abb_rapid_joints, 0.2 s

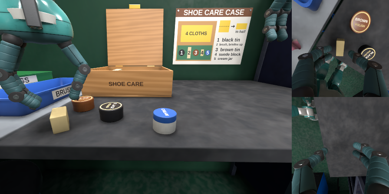R joints 140 96 -88 118 113 -96 53, 435 -293 180, 0 -1 -100, 100 -1 0, 63, tips 0 -41 145, 12 40 147, -12 40 147. L joints 115 76 -72 134 -81 86 28, 387 163 64, 1 -1 -100, 55 -83 1, 41, tips 0 29 145, 12 -29 146, -12 -29 146. Torso joints 327. Base. Head 0 17. Camera 182 0 123, 96 0 -29, 0 -100 0
T_ROB_R: MoveAbsJ [140.3,95.7,-88.0,117.5,113.3,-96.0,52.5], vmax, fine, tool0;
T_ROB_R: g_MoveTo 63.3;
T_ROB_R: Set_thumb [0.0,-40.8,145.2];
T_ROB_R: Set_index [11.5,39.6,146.7];
T_ROB_R: Set_middle [-11.5,39.6,146.6];
T_ROB_L: MoveAbsJ [115.4,76.2,-72.2,134.1,-81.1,86.4,28.2], vmax, fine, tool0;
T_ROB_L: g_MoveTo 40.7;
T_ROB_L: Set_thumb [0.0,28.8,145.0];
T_ROB_L: Set_index [11.5,-29.2,146.1];
T_ROB_L: Set_middle [-11.5,-28.7,146.2];
Set_torso [327.3];
Set_base [0.0,0.0,0.0];
Set_head [0.0,17.1];

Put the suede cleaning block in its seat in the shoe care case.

T_ROB_R: g_MoveTo 63.7;
T_ROB_R: Set_thumb [0.0,-41.1,145.2];
T_ROB_R: Set_index [11.5,39.7,146.7];
T_ROB_R: Set_middle [-11.5,39.7,146.7];
T_ROB_L: MoveAbsJ [114.6,76.0,-72.5,134.4,-82.1,86.0,28.5], vmax, fine, tool0;
T_ROB_L: g_MoveTo 42.2;
T_ROB_L: Set_thumb [0.0,29.9,145.5];
T_ROB_L: Set_index [11.5,-28.6,146.1];
T_ROB_L: Set_middle [-11.5,-29.1,147.2];
Set_base [-0.1,0.1,0.0];
Set_head [0.1,17.0];
